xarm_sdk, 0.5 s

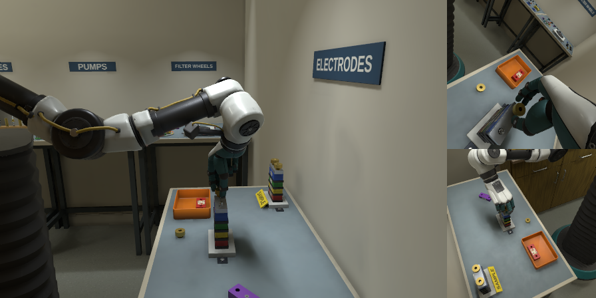R 539 -372 141, 0 0 -100, 19 98 0, 28, tips 15 25 124, 24 68 126, 6 68 125, -10 40 66, -22 40 59. Base. Camera 196 -998 432, 48 84 -26, 87 -49 0
arm.set_servo_cartesian([538.8, -372.3, 140.6, 180.0, -0.1, 169.1])
arm.set_gripper_position(245)
arm.move_thumb(15.1, 25.4, 124.5)
arm.move_index(23.6, 68.1, 125.6)
arm.move_middle(6.0, 68.0, 125.2)
arm.move_ring(-9.9, 40.5, 65.8)
arm.move_little(-21.7, 39.5, 59.2)
base.move(0.0, 0.0, 0.0)

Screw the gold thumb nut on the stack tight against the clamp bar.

arm.set_servo_cartesian([538.7, -372.7, 140.4, 180.0, -0.2, 168.6])
arm.set_gripper_position(51)
arm.move_thumb(15.1, 31.4, 124.5)
arm.move_index(23.7, 60.9, 125.7)
arm.move_middle(6.0, 62.0, 125.2)
arm.move_ring(-10.0, 40.6, 65.8)
arm.move_little(-21.4, 39.5, 58.8)
base.move(0.0, -0.1, 0.0)
